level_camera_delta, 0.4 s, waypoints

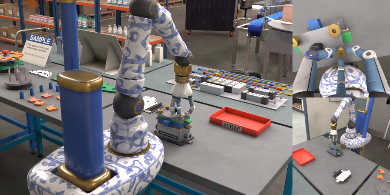R 152 645 1472, -1 100 1, 14 1 -99, 30, tips 0 -23 146, 20 11 146, -20 11 147. Base. Camera 784, 0 36 93, 100 -1 0

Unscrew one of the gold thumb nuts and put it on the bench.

R500503500499575500491t500504500i496498500m505498500 B500500500
